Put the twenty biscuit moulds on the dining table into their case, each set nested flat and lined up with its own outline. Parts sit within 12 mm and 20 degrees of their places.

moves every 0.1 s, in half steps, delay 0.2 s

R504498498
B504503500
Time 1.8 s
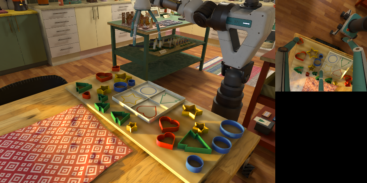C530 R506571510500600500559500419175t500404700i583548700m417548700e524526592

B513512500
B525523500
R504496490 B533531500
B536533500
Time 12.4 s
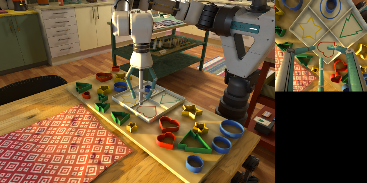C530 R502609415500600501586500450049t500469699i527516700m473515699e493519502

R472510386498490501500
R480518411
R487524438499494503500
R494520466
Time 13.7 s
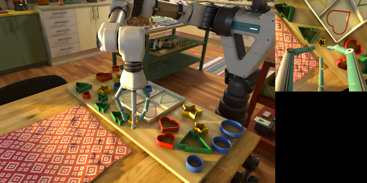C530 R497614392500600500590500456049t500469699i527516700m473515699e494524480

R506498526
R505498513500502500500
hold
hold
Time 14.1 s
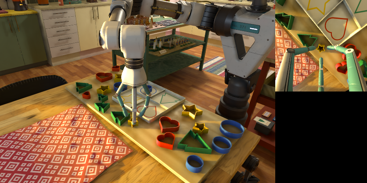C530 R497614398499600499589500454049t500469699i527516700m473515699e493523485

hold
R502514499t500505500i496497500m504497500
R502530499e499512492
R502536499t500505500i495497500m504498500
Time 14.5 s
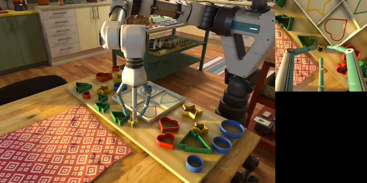C530 R497614398500600500589500454047t500470699i526515700m474515699e493524485

R503528501t500505500i495498500m504498500
Rt500505500i495498500m504498500
Rt500505500i495497500m504498500
Rt500505500i496497500m504498500
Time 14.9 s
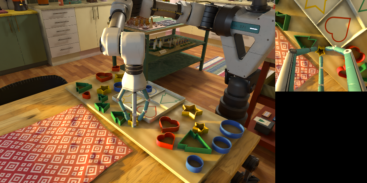C530 R497620398500600500589500454032t500478699i520512700m480511699e493525484

Rt500505500i496497500m504498500
Rt500501500i499499500m501499500
R502496499t500504498i494496497m505496498
R502484499t500507497i490494496m508494497
R503468501i492494497
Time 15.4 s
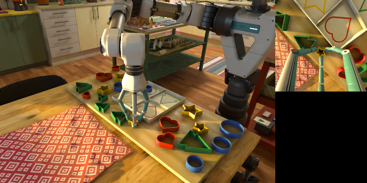C530 R497620398500600500589500454027t500480700i517510700m483511700e493525485

R503452507500496500500t500508498
R502444521500492500500i497493498m504495498
R500448546500482500500
R496458573500472500500
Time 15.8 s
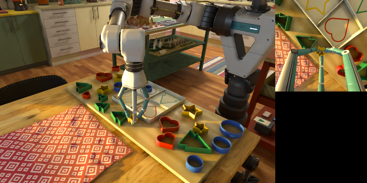C530 R497613399500600500590500455022t500481699i513510699m486509699e493522487

R495474602500460500500i496493499m502495499
R494486620500452500500
R493494629502448499500
R493498629502448499500e514514626
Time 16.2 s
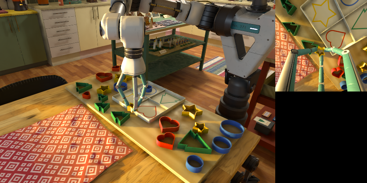C530 R496608412500600499596500471022t500480699i514509699m486509698e492521503

R494502620503452501500e519516618
R496508604503458501500i497492498m502494499e521516602
R497516577502470499500
R499520548502480499500
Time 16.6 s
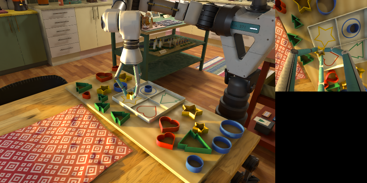C530 R494609436499600499600501504022t500480699i514509699m486509699e495524524

R501516523
hold
Ri497493498m501494499
hold
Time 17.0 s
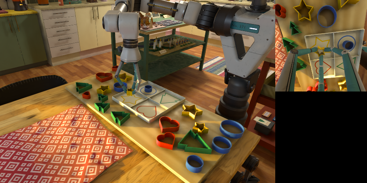C530 R493612442500600500599500512022t500480699i514509699m486509699e496526530

hold
R504518500501498502500
R506534500503498503500
R506540500503498503500
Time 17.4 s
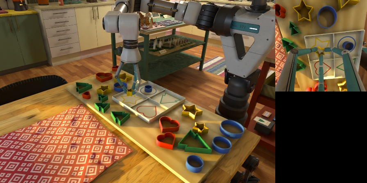C530 R493613442500600500599500513022t500480699i514509699m485508699e496526530

R504530500
hold
R503506501
hold
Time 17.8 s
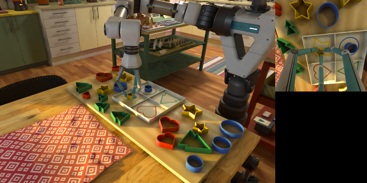C530 R493618442499600502599501514022t500480699i514509699m485508699e495528528

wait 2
Rt500505499i499497499m500497500
R502500499t500499500i500499500m500499500
Ri501500500m499500500
Rt500498500i502500500m498501500
Rt500498500i503501500m497501500
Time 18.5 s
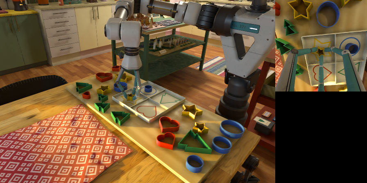C530 R493619442498600502599501514024t500479700i514509699m485509699e495528528

R504496500t500498500i503501500m497501500
R504480500t500493500i509505500m492504500
R502464499t500493500i509505500m491505500
R492450501500504500500i507504500
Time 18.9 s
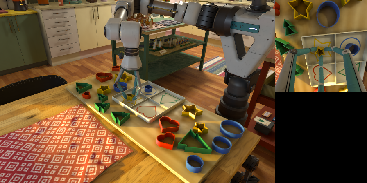C530 R493619442499600502599501514031t500476700i518510699m482510699e495528528

R479446502500510500500
R448456506500524500500e505486507
R417472509500538500500
R386488513498550501500
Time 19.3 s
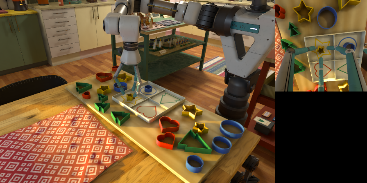C530 R491611442499600501599501510048t500469700i526515699m474515699e496526529

R366494517498560501500
R356496519498564501500
R354496518498566501500
R364502516498562501500
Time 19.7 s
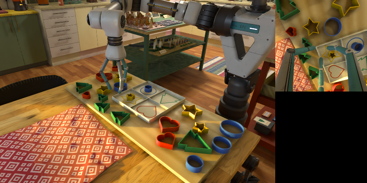C530 R471609445500600501598501480048t500469700i526515699m474515699e496526528

R379510516498556501500e488508462
R408518513499542503500
R435524510499530503500
R465518504499518503500
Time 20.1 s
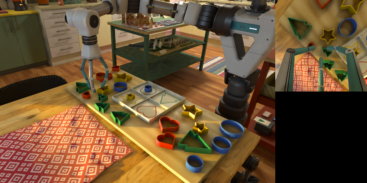C530 R448610447501600500585499447048t500469700i526515699m474515699e494527522

hold
hold
R502498499501500502500
hold
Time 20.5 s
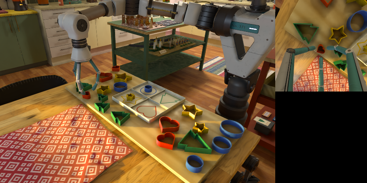C530 R441614448500600500578499438048t500469700i526515699m474515699e493529520

hold
R502518499500502500500t500506499i496498500m504498500
R500536500500504500500t500506499
R500542500t500505500i496498500
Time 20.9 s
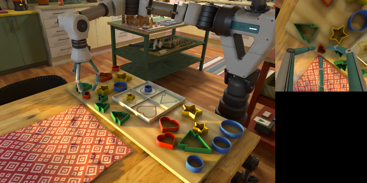C530 R441614447500600500578500438046t500471699i525515699m474514699e493529520

R500530500t500504500i496498500m503498500
Ri496498500m503498500
R504504500t500504500i496498500m503498500
Rt500504500i496497500m503498500
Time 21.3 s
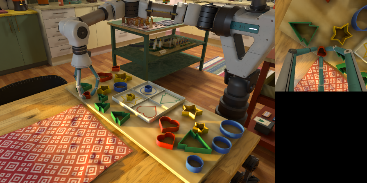C530 R440621448500600500577500437033t500478699i520512699m479512699e493532519

Rt500504500i497497500m503498500
Rt500504500i496497500m503498500
R502494499t500499500i501500500m503498500
R502482499t500501500i498498499m501500500
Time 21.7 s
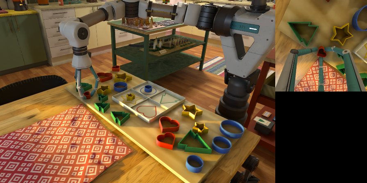C530 R441621448500600500577500437026t500481699i517510700m482510699e493532519

R504466498t500506498i492495497m506497498
R510450498501494502500
R516442496501484502500t500505498i494496498m505497498
R530448490500462500500t500504499
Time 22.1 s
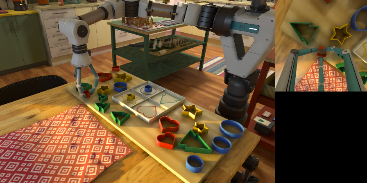C530 R441617448500600500578500437025t500482699i516510699m483509699e493530520

R544458481500440500500i494496498
R562474476502418499500
R571486473502404499500e502496506
R576492470500394500500e502494506
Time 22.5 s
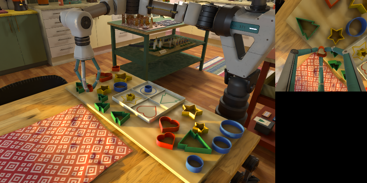C530 R449609445500600500596500471025t500482699i516510699m483509699e494527522

R578496469500392500500
R581498471499390498500
R581498471499392498500t500505499i493495498m506497499
R580498469499392498500t500506498i492494497m507497498
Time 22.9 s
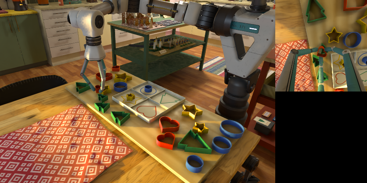C530 R460609440499600500596501526025t500482699i516510699m483509699e494526523

R578498469500390500500i491494497m507496498
R578498469500390500500t500505499i493495498m505497498e497500488
R578498469500390500500t500505499i492495498m506496498e497498488
R580496469500392500500t500506499m507496498e496500486
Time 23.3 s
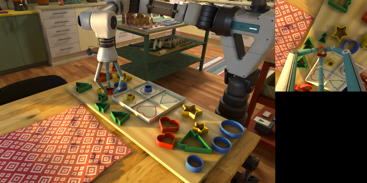C530 R473609435500600500561500580024t500482699i516510699m483509699e494527522

R581498471500392500500i491494497e496500480
R580498469500392500500t500506498
R578496469500390500500
R579498471500390500500
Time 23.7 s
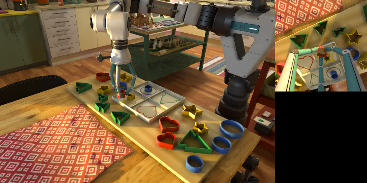C530 R487609430500600500500500600024t500482699i516510699m483509699e493526518

R579498471502390499500
R578498469501390497500e494500466
R578498469499392498500
R571502473499402498500
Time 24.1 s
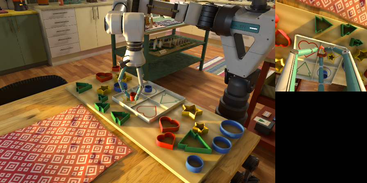C530 R500609425500600500439500579024t500482699i516510699m483509699e492526513

R564508476500414500500
R547516483500436500500
R532520489500458500500t500504499i494496498m504498499
R517516495
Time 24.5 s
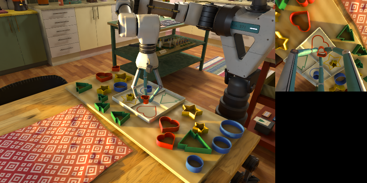C530 R511611421500600500406500535024t500482699i516510699m483509699e492527507

R508508499500492500500
hold
hold
hold
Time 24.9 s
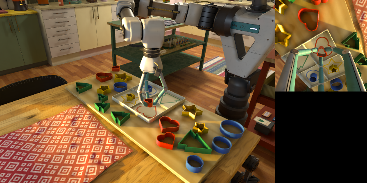C530 R513613421500600500404500529024t500482699i516510699m483509699e491528506

R504516498499502503500
R504534498
R504540500e498512496
R504530500501500502500e498508496
R502514499
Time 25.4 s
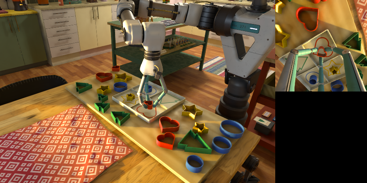C530 R513619421499600500404499530024t500482699i516510699m483509699e491530505

R504504498
hold
hold
hold
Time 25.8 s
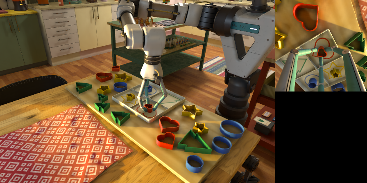C530 R513620421498600500404499529024t500482699i516510699m483509699e491530504

R503500501t500502500i497498499m502499499
Rt500501500i500500501m501500500
Rt500499500i501500500m499500500
R502500499t500498500i501501500m498501500
Rt500498500i502501499m498501500
R502496499t500497500m497502500
R502478499t500492500i508504500m493504500
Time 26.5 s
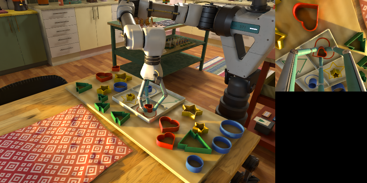C530 R513620421499600500404499529029t500480699i518511700m481510699e491530505

R502458499t500489500i510505500m491506500
R494444502500502500500t500491500
R483444507500504500500
R459456517500508500500i501501500
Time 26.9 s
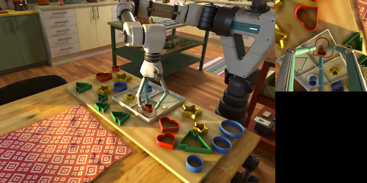C530 R512614421499600500405499530052t500468699i528516699m472516699e491528505

R436472529500514500500
R410486540500518500500
R394494547500522500500e508508562
R385496550500522500500e509510559
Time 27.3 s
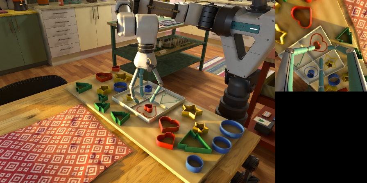C530 R503609425499600500407499536053t500467699i529516699m472517699e492527512

R381498552500524500500e509508548
R380496550500524500500
R382498549500524500500
R390502548500522500500
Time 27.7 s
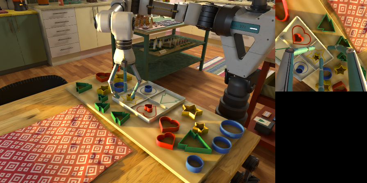C530 R482609433500600500413500549053t500467699i529516699m472517699e493528521

R403510543501520502500
R425518533501516502500
R448524522501510502500
R472518512
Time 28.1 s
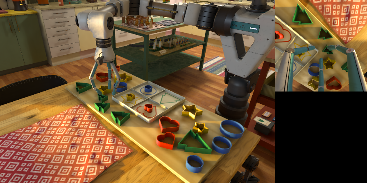C530 R463612441500600500420500560053t500467699i529516699m472517699e494531524

hold
hold
hold
hold
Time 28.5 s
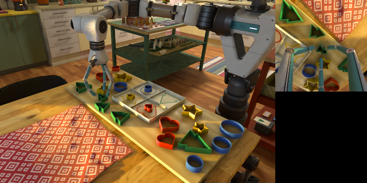C530 R460614442500600500421500561053t500467699i529516699m472517699e494532524

R502518499t500505500i496498500m504498500
R502536499
R502540499t500505500i496498500m504498500
R502530499t500504500i496498500m504498500
Rt500504500i496498500m504498500
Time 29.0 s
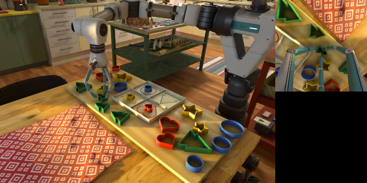C530 R460619442500600500421500561044t500472699i525514699m475515699e493534524

Rt500504500i496498500m504497500
Rt500504500i496497500m504497500
Rt500504500i496497500m504498500
Rt500504500i496498500m504498500
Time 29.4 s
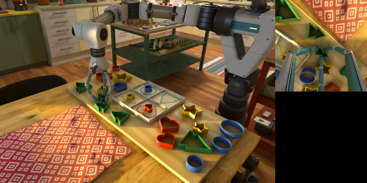C530 R460621442500600500421500561033t500478699i520512699m480512699e493535524

R502496499t500502499i496498499m503498499
R502484499t500506498i491495497m508494497
R504468498e502488504
R514450498500496500500m508495497e504476505
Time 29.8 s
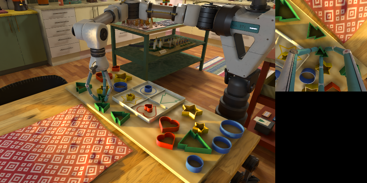C530 R460620442500600500421500561030t500479699i518511699m481510699e493535524

R528442499500488500500e505478513
R556446500500472500500m508496498e508482518
R587460501500456500500
R617474499500440500500
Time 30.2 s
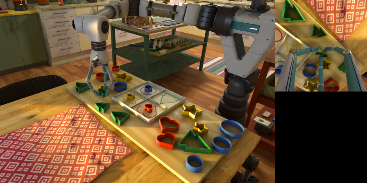C530 R464612442500600500417500555029t500479699i518511699m482510699e494531526

R638486499502428499500
R649494498502422499500
R651496498502420499500e504496509
R653498499502420499500e501496508
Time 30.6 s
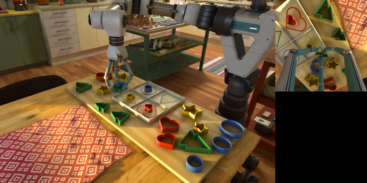C530 R485609442499600500402499519029t500479699i518511699m482511699e496530530

R653498499501420497500e498496494
R653500499501420497500e495494483
R652500500501420497500
R639502500499426498500
